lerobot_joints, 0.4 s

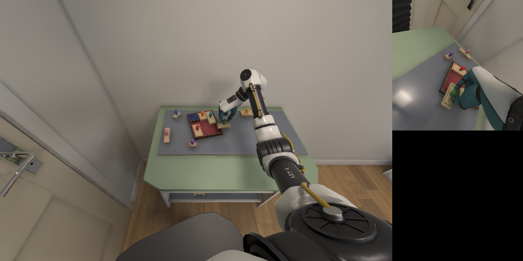R joints 44 34 73 68 -109 -73, 523 -380 96, 0 1 -100, 21 98 1, 6, tips 15 31 125, 16 59 126, 7 45 63, -11 42 57, -22 42 52. Torso joints 306. Base. Camera 99 -36 622, 60 -26 -76, -38 -93 2
{"j1.pos": 44.0, "j2.pos": 33.8, "j3.pos": 72.5, "j4.pos": 67.6, "j5.pos": -108.8, "j6.pos": -73.0, "grip.pos": 6, "thumb_x.pos": 15.2, "thumb_y.pos": 31.0, "thumb_z.pos": 124.7, "index_x.pos": 15.6, "index_y.pos": 59.1, "index_z.pos": 125.6, "middle_x.pos": 6.8, "middle_y.pos": 45.1, "middle_z.pos": 63.3, "ring_x.pos": -10.5, "ring_y.pos": 42.1, "ring_z.pos": 56.7, "little_x.pos": -22.0, "little_y.pos": 41.8, "little_z.pos": 51.7, "t1.pos": 305.7, "forward.pos": 0.0, "left.pos": 0.0, "turn_left.pos": 0.0}

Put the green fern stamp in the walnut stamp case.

{"j1.pos": 57.2, "j2.pos": 18.9, "j3.pos": 55.0, "j4.pos": 50.9, "j5.pos": -106.2, "j6.pos": -79.5, "grip.pos": 0, "thumb_x.pos": 16.1, "thumb_y.pos": 40.2, "thumb_z.pos": 122.5, "index_x.pos": 16.8, "index_y.pos": 50.9, "index_z.pos": 123.0, "middle_x.pos": 6.8, "middle_y.pos": 45.1, "middle_z.pos": 63.2, "ring_x.pos": -10.7, "ring_y.pos": 42.3, "ring_z.pos": 56.3, "little_x.pos": -21.3, "little_y.pos": 40.9, "little_z.pos": 51.5, "t1.pos": 305.7, "forward.pos": -0.1, "left.pos": -0.1, "turn_left.pos": 0.0}
